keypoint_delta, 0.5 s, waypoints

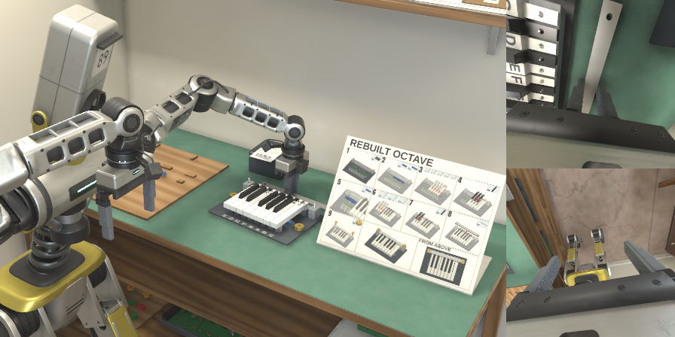R -221 692 1132, 0 100 0, -51 0 -86, 110. L 134 1014 1830, 0 100 0, 60 0 80, 21. Base. Camera 1033, 1 46 89, 100 -2 0

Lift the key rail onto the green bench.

R500500500 L500502500506499508493499491 B500500500
